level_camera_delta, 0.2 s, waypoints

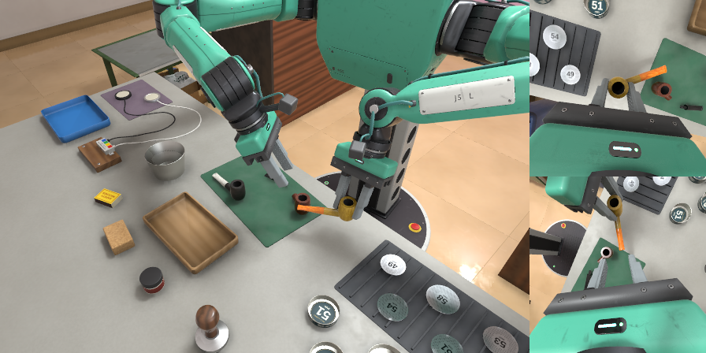R 21 495 560, 46 88 -10, -25 1 -97, 40. L 149 559 521, -25 92 -31, -74 3 68, 34. Camera 644, -2 67 74, 100 3 0

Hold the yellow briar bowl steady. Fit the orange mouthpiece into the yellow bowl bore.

R478481505500500500500 L504527496498501502466
